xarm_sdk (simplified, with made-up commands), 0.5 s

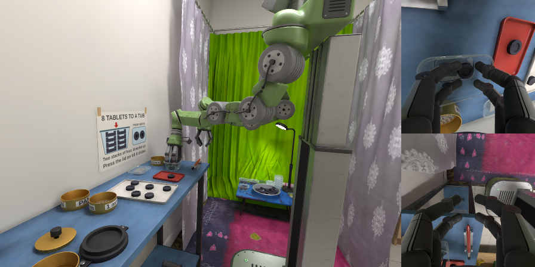R 454 -255 95, 1 0 -100, -100 -8 -1, 22, tips 18 -19 146, 18 19 147, -18 19 147, -18 -19 146. L 552 10 33, -1 33 -95, -3 94 33, 21, tips 18 18 146, 18 -19 146, -18 -18 146, -18 18 146. Base. Camera 155 894 338, 27 -95 -15, -96 -27 3
right.set_servo_cartesian([454.0, -254.9, 94.7, -179.5, 0.0, -85.5])
right.set_gripper_position(145)
right.move_thumb(18.3, -18.9, 146.2)
right.move_index(18.4, 18.7, 146.5)
right.move_middle(-18.4, 19.4, 146.7)
right.move_ring(-18.4, -18.8, 146.4)
left.set_servo_cartesian([552.2, 9.7, 33.3, 161.0, -0.3, -178.3])
left.set_gripper_position(141)
left.move_thumb(18.4, 18.4, 146.0)
left.move_index(18.4, -18.6, 146.5)
left.move_middle(-18.4, -18.3, 146.3)
left.move_ring(-18.4, 18.1, 146.3)
base.move(0.0, 0.0, 0.0)

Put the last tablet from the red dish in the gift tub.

right.set_servo_cartesian([454.8, -253.7, 93.9, -179.5, 0.0, -85.5])
right.set_gripper_position(161)
right.move_thumb(18.3, -20.9, 146.2)
right.move_index(18.4, 20.7, 146.5)
right.move_middle(-18.4, 20.4, 146.7)
right.move_ring(-18.4, -20.8, 146.4)
left.set_servo_cartesian([553.2, 5.5, 47.8, 161.0, -0.3, -178.3])
left.set_gripper_position(143)
left.move_thumb(18.4, 17.8, 146.0)
left.move_index(18.4, -18.8, 146.4)
left.move_middle(-18.4, -19.1, 146.3)
left.move_ring(-18.4, 19.0, 146.3)
base.move(0.0, -0.1, 0.0)
